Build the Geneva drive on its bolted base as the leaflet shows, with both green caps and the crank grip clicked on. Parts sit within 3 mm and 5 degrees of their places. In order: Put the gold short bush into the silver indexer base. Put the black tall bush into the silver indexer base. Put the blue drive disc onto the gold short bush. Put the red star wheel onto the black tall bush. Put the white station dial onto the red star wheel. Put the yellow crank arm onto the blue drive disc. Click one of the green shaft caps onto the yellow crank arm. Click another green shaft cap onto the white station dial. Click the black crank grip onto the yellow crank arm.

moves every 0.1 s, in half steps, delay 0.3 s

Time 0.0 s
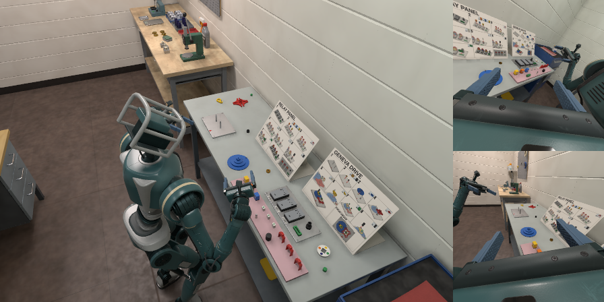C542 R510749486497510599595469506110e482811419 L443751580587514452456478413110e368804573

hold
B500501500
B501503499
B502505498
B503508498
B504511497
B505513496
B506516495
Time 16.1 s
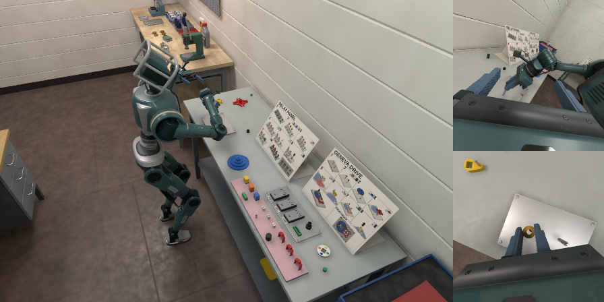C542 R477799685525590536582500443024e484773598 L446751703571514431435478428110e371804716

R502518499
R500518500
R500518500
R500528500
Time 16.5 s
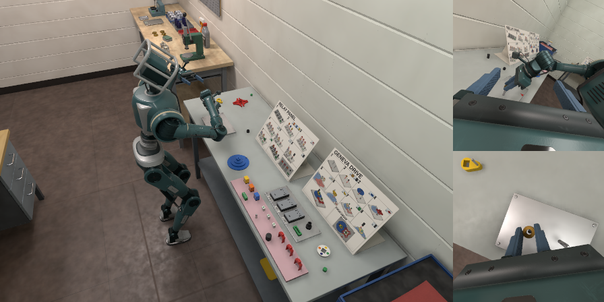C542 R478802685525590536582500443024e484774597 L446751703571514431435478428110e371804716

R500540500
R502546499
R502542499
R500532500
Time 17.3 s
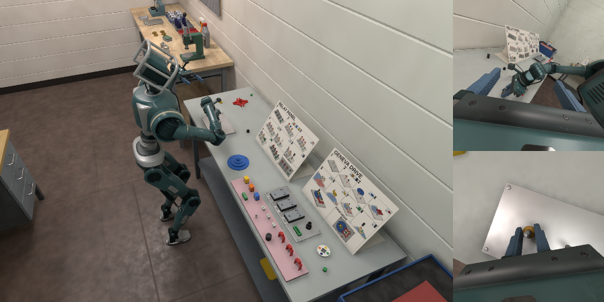C542 R478815685525590536582500443024e482780594 L446751703571514431435478428110e371804716

hold
R500500500500500500515
R500500500500500500509
hold
hold
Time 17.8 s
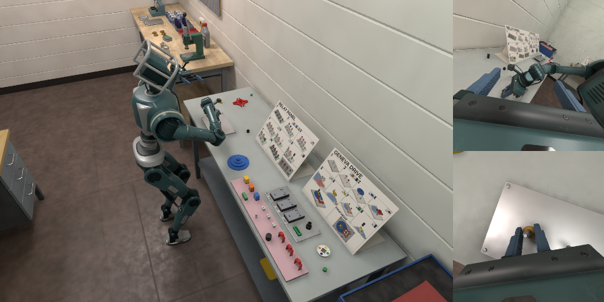C542 R478816685525590536582500443029e482780594 L446751703571514431435478428110e371804716

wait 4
R500498500
R500486500
R500470500500500500509 L502500499500500500460
R502444495 L509506495503498501460
R505424483 L521512488506496504460
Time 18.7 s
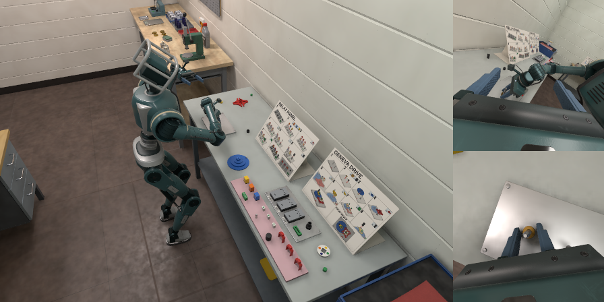C542 R478815685525590536582500443033e482780594 L446751703571514431435478428110e371804716

R516424456500504500500 L541524477512496509460
R526438429498508501500 L559534468515492512460
R534464409499510503500e524502430 L574542463518490515466
R537488400499510503500 L581544458521488516500
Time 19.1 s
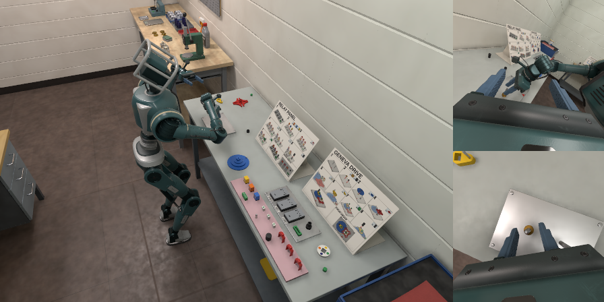C542 R479802682526590536582500443042e486774593 L450752701572518433437479426081e372804717

R537504395498510501500 L583546458519486519500
R537508395498510501500 L583546458519486519500e561482523
R539508395498512501500 L583548458519486519500e577486513
R539508395498512501500 L583548458518486521500e586486503
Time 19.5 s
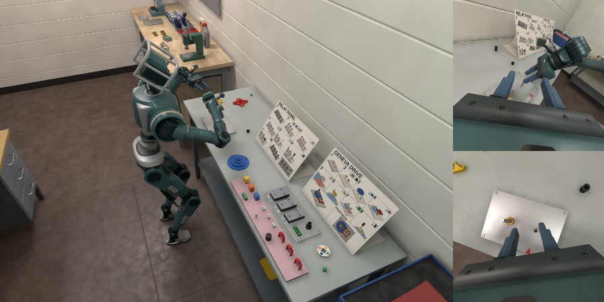C542 R486795662527590534577500437042e491775575 L466762693574535442445483419045e378800722

R537508395499510503500 L581546458518486521500e595486492
R537506395499510503500 L581546458518486521500e597488480
R537506395498512501500 L583546458516484522500e597486470
R538506397498510501500 L580546457514484522500e597484461
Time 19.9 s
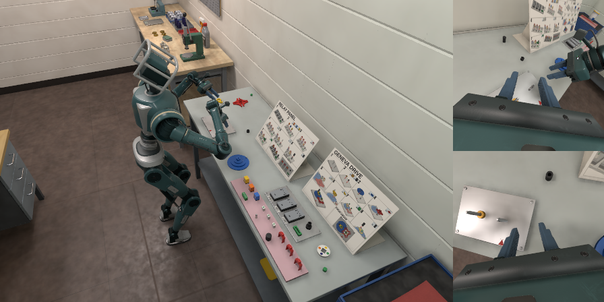C542 R494797639530590531572500431042e490775551 L484772683572553456455487411043e397797723

R539506395498510501500 L580546457515484524500e594482454
R539506395499512503500 L580546457515484524500
R538506397499510503500 L578544457512484523500
R537506395498510501500 L578546457512484523500
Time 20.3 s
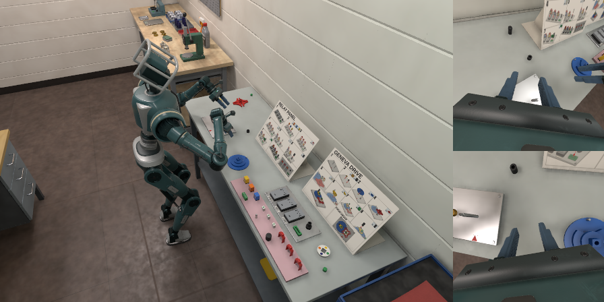C542 R502798616531591528566500425042e482771527 L502783674566569471467491406043e418794715

R535508402500510500500 L578546455513484525500e579454442
R531510415500510500500 L574550457511484524500e572448445
R521512439 L564554465507486521500e557452450
R511514466498504501500 L548556474505488515500e541462460
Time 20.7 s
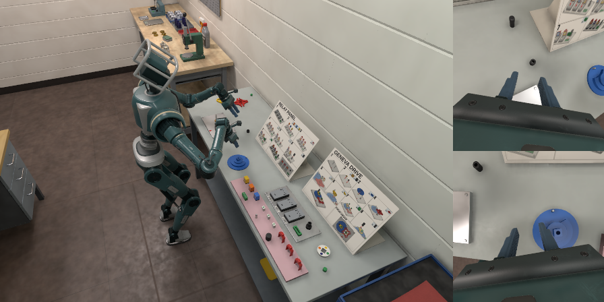C542 R511800591533591525560500420042e469760507 L521794663553584487481497402043e436786702

R505514485 L529546485503492509500e523478475
R502510495 L513532493
R500506500 L503520497
L501514497500500500500
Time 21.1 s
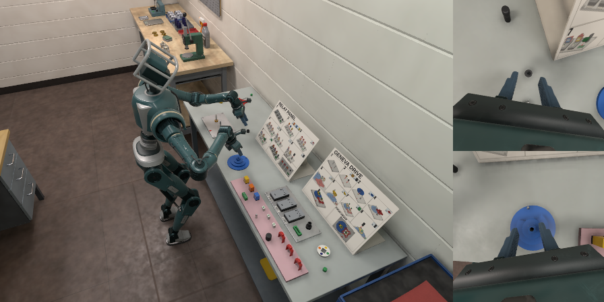C542 R514802582533592523557500418042e464755502 L532804658543590495490500401043e445777694

L500508500
R500502500 L500504500
hold
hold
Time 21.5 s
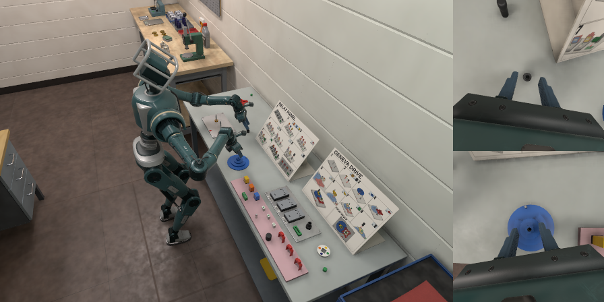C542 R514803582533592523557500418042e464755502 L533808657543590496490500400043e445778693

hold
L502510499
L504520501500500500490
L504532501
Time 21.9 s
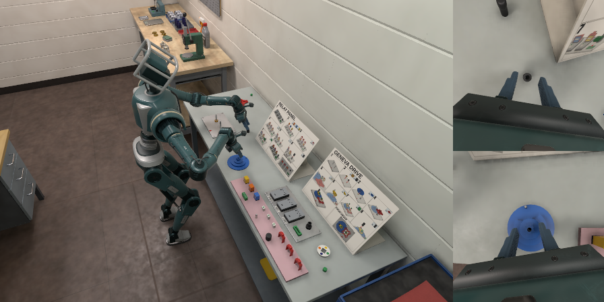C542 R514804582533592523557500418042e464755502 L533809657543590496490500400043e445778693

L504538501500500500491
L502530499
L500520500
hold
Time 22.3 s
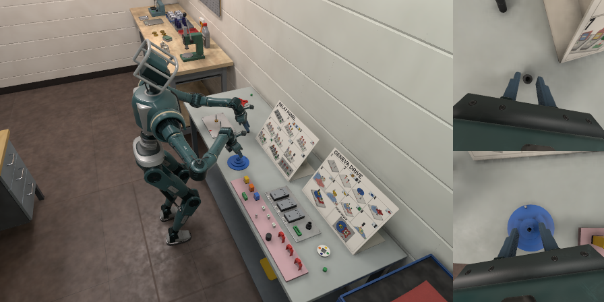C542 R514804582533592523557500418042e464755502 L534815657543590496490500400029e444780692

hold
L500500500500500500471
hold
hold
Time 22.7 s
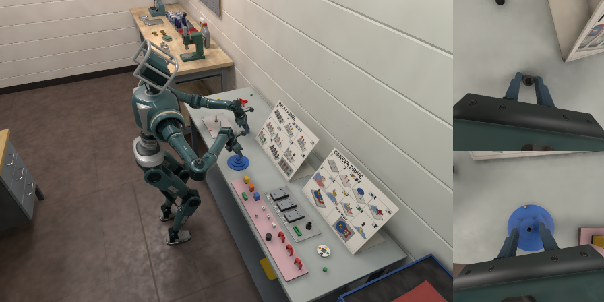C542 R514804582533592523557500418042e464755502 L534818657543590496490500400029e444781692

hold
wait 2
L498488501
L494474502
L480454505
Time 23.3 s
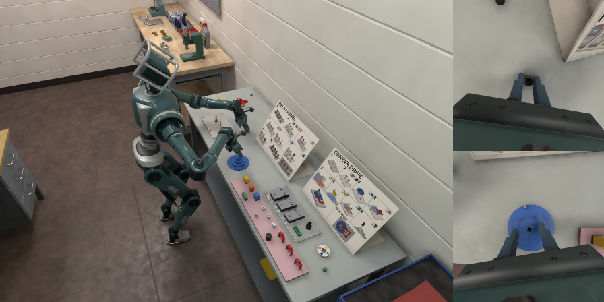C542 R514804582533592523557500418042e464755502 L534818657543590496490500400019e444781692

L462442505
L438444510
L420454514500498500500
L408464516e464508560
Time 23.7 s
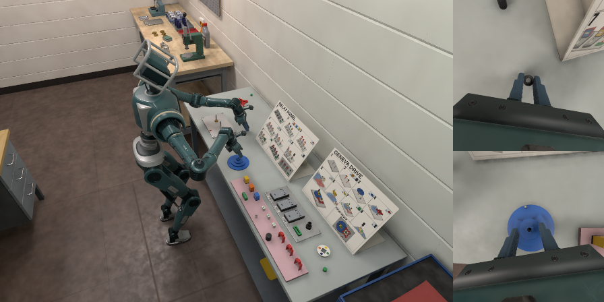C542 R514804582533592523557500418042e464755502 L530810658543590496490500400019e443780696

L402472516501498502500e463494568
L401476514e463486568
L401478514499498503500e463478568
L407482514e463482556
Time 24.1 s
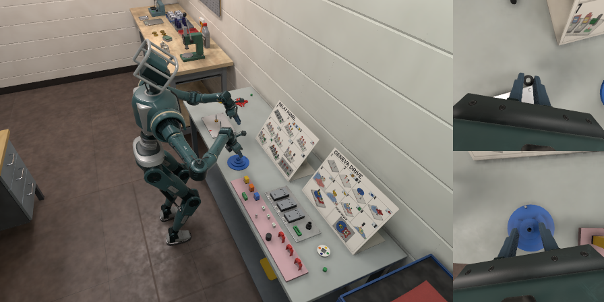C542 R514804582533592523557500418042e464755502 L513800660544590496491500400019e435781709

L419486512e467484546
L443494508e476486534
L466504506501498502500e485488522
L486510503
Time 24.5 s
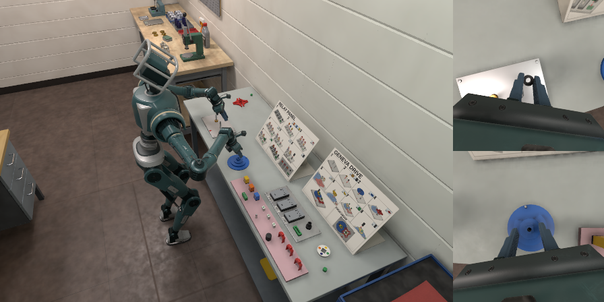C542 R514803582533592523557500418042e464755502 L492796664543590497492500400019e427778722

L496510501
L500510500
L500506500
hold
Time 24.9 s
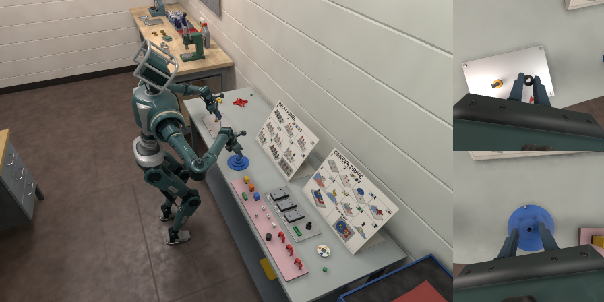C542 R514803582533592523557500418042e464755502 L486796665543590497493500400019e425776724

hold
hold
R498510501 L503508501
R496522501502500499490 L504516501
R498534501 L504520501
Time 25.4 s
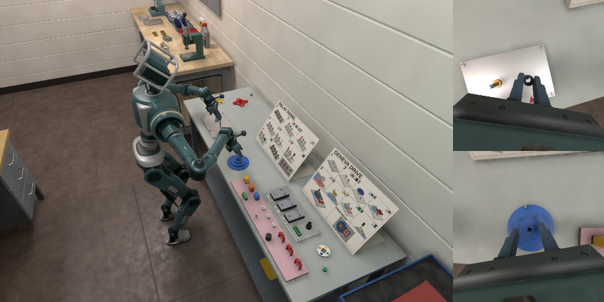C542 R514804582533592523557500418042e464755502 L486798665543590497493500400019e425777724

R500540500500500500489 L502518499
R498534501 L500518500
R500520500500500500472 L500520500
R500510500 L500528500
